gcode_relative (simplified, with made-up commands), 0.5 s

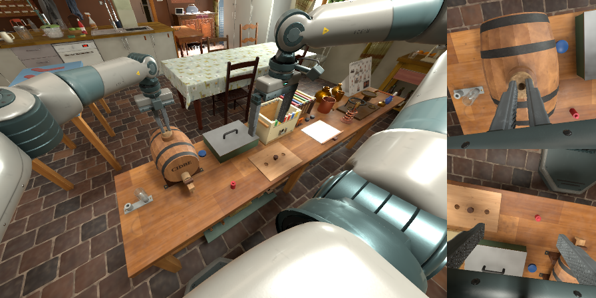R 382 -404 410, 0 0 -100, 0 100 0, 128. L 703 -122 305, 1 0 -100, -3 -100 0, 15. Base. Camera 115 -47 730, 57 -38 -73, -55 -83 0

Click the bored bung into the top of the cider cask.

T1 G91 G1 X1.6 Y-0.2 Z-0.9
T2 G91 G1 X5.2 Y-0.3 Z21.5 A-0.1 B-0.6 C0.1 S15.4
